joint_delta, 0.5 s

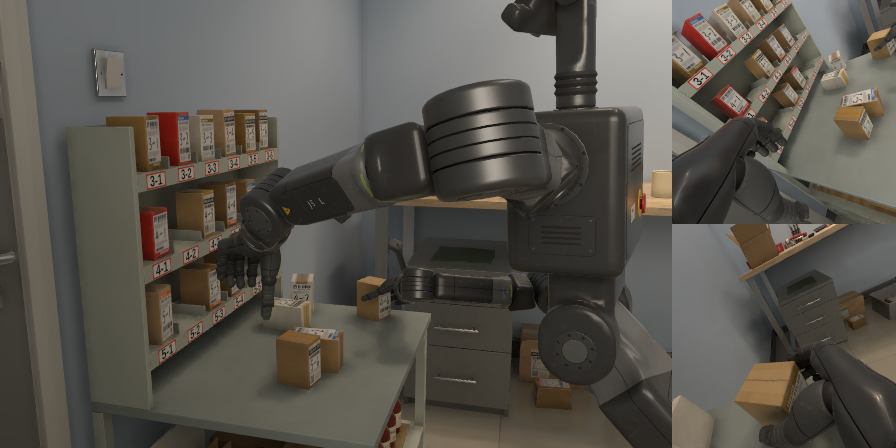R joints 11 14 -34 98 -51 -86 154, 503 -249 764, 88 -11 -47, -13 -99 0, 75, tips 15 2 125, 21 92 125, 4 92 125, -13 92 121, -28 94 108. L joints 44 105 -55 120 123 -26 -37, 389 374 952, 21 -15 -97, -80 54 -25, 75, tips 15 -1 124, 21 -91 125, 3 -91 125, -12 -92 121, -28 -93 108. Torso joints 265. Base. Camera -176 1078 1237, 51 -84 -19, -86 -51 -1

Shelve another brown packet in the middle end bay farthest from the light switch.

R500500500500500500499486t500506500i500491500m500491500r500491500l500489502 L500500500500500500500501t501500500i500500500m500500500r500500500l500500500 B500500500
